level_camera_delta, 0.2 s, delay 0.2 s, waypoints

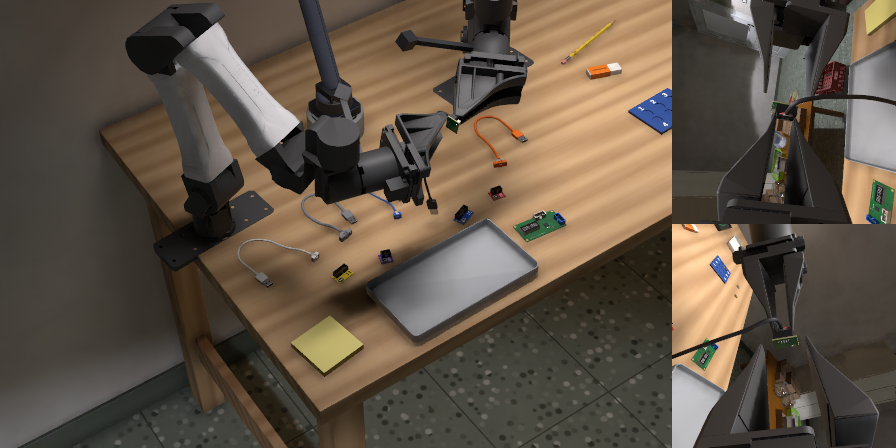R 90 1056 1237, 93 4 37, 12 -97 -20, 41. L 124 1054 1262, -11 20 -97, -10 97 21, 16. Camera 1292, -4 71 70, 100 5 0

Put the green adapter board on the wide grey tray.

R436495442500515499499 L500504498502501495496
